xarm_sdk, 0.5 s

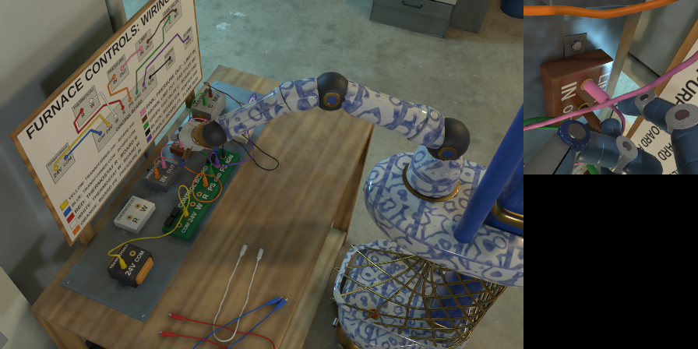R 799 142 914, 68 -30 -67, 62 -27 74, 24, tips 0 29 102, 14 8 146, -13 8 146. Base. Camera 132 1041 2071, 26 -58 -77, -91 -41 1
arm.set_servo_cartesian([799.4, 142.5, 914.3, 132.1, 0.3, 66.1])
arm.set_gripper_position(142)
arm.move_thumb(0.0, 28.7, 102.3)
arm.move_index(13.8, 7.5, 146.2)
arm.move_middle(-13.0, 8.0, 146.0)
base.move(0.0, 0.0, 0.0)

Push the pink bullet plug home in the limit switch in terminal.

arm.set_servo_cartesian([805.8, 140.3, 901.4, 132.0, 0.3, 66.2])
arm.set_gripper_position(143)
arm.move_thumb(0.0, 28.6, 102.3)
arm.move_index(13.2, 6.9, 145.9)
arm.move_middle(-13.0, 8.0, 147.0)
